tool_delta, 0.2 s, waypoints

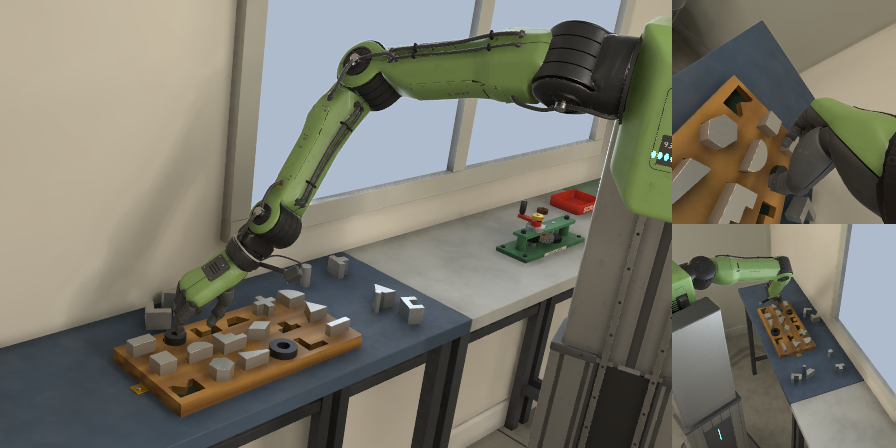R -152 702 1251, -20 93 32, -79 4 -61, 26, tips 14 19 124, 15 75 125, 6 43 74, -10 40 66. Camera 786, 4 37 93, 99 -12 0

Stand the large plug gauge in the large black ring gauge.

R498499500500500500499t500501500i500500500m500500499r500500500
